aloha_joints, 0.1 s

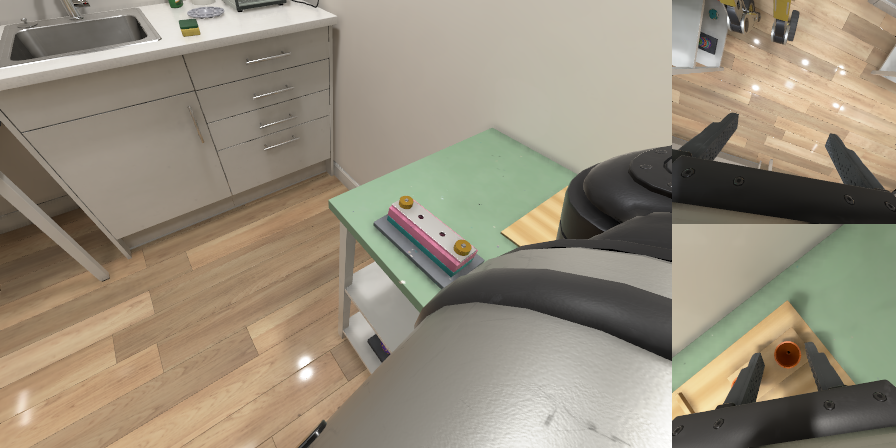R joints 69 143 -125 72 -75 37 51, -219 -722 86, -21 -32 -92, -83 55 0, 52. L joints 139 49 -109 112 126 -97 60, 352 197 362, 0 0 -100, 0 100 0, 110. Torso joints 418. Base. Head -42 49. Camera 98 -52 488, 49 -44 -75, -67 -74 0
[2.420, 0.854, -1.900, 1.946, 2.192, -1.689, 1.039, 1.00, 1.213, 2.489, -2.185, 1.261, -1.309, 0.638, 0.890, 0.48, 0.418, 0.000, 0.000, 0.000, -0.730, 0.851]

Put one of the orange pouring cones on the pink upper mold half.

[2.420, 0.854, -1.900, 1.946, 2.192, -1.689, 1.039, 1.00, 1.247, 2.468, -2.241, 1.251, -1.331, 0.594, 0.918, 0.48, 0.418, 0.000, 0.000, 0.000, -0.731, 0.851]
